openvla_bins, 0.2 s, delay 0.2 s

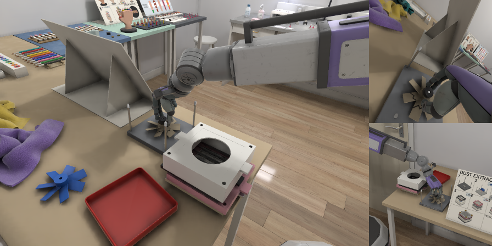R -65 -13 699, -3 82 57, -59 -48 65, 31, tips 15 25 122, 24 71 123, 7 71 122, -9 32 78, -18 32 70. Base. Camera 1216, 5 -81 -58

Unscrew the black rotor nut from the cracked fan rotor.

128 127 128 125 195 177 86 128 128 128 128 128 128 128 128 128 128 128 128 128 128 128 128 128 128
